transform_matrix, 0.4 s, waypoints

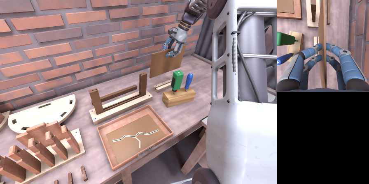R 942 -148 260, 8 34 -94, 93 32 19, 0, tips 18 -7 146, 18 8 146, -18 6 146, -18 -9 145. Base. Head -12 41. Camera 289 173 581, 74 -16 -66, -21 -98 0
matrix: -0.361 0.929 0.077 0.942 0.887 0.316 0.336 -0.148 0.288 0.190 -0.939 0.260; gripper: 0.000; thumb: 0.018 -0.007 0.146; index: 0.018 0.008 0.146; middle: -0.018 0.006 0.146; ring: -0.018 -0.009 0.145
base: 0.000 0.000 0.000
head: -0.208 0.720

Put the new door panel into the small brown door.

matrix: -0.359 0.931 0.069 0.919 0.887 0.317 0.337 -0.092 0.292 0.182 -0.939 0.373; thumb: 0.018 0.018 0.131; index: 0.018 -0.029 0.120; middle: -0.018 -0.029 0.121; ring: -0.018 0.027 0.122
head: -0.206 0.719
